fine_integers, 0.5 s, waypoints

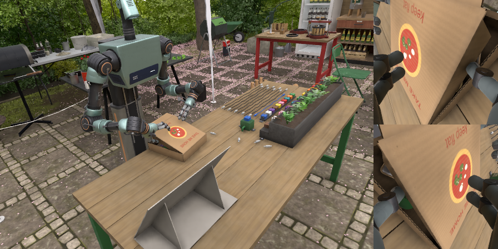R 325 -121 116, -4 76 -65, 41 60 69, 81, tips 0 -50 146, 12 49 147, -12 49 146. L 316 72 117, 3 -76 -65, -46 56 -68, 80, tips 0 49 146, 12 -48 146, -12 -49 147. Base. Camera 1219 -948 832, -57 67 -48, 79 61 -8
32494,-12065,11616,-5378,-26232,-12006,8117,0,-4966,14583,1151,4872,14657,-1151,4850,14646,31592,7160,11720,6622,-26170,12246,8043,0,4895,14566,1152,-4839,14644,-1152,-4876,14674,0,0,0

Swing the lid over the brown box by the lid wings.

32200,-12074,10826,-5357,-26213,-12088,7836,0,-4672,14544,1152,4986,14656,-1152,4894,14657,31375,7011,10850,6579,-26160,12328,7777,0,4809,14596,1151,-4972,14644,-1152,-4960,14674,-12,-75,1
